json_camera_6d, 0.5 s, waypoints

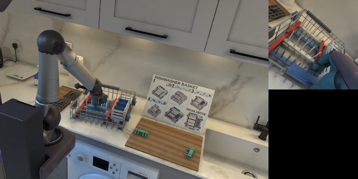R -223 107 1357, -13 87 48, 19 -45 87, 15, tips 15 31 124, 24 61 125, 6 61 125, -10 42 56, -22 41 51. Base. Camera 900, 13 -87 -47
{"arm": {"position": [-0.223, 0.107, 1.357], "rotation": [-0.973, -0.203, 0.112, 0.194, -0.450, 0.872], "gripper": 0.015, "thumb": [0.015, 0.031, 0.124], "index": [0.024, 0.061, 0.125], "middle": [0.006, 0.061, 0.125], "ring": [-0.010, 0.042, 0.056], "little": [-0.022, 0.041, 0.051]}, "base": [0.000, 0.000, 0.000]}

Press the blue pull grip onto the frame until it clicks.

{"arm": {"position": [-0.221, 0.107, 1.358], "rotation": [-0.973, -0.203, 0.111, 0.194, -0.450, 0.872], "gripper": 0.000, "thumb": [0.018, 0.050, 0.118], "index": [0.023, 0.051, 0.121], "middle": [0.006, 0.051, 0.121], "ring": [-0.011, 0.042, 0.056], "little": [-0.021, 0.041, 0.052]}, "base": [0.000, 0.000, 0.000]}
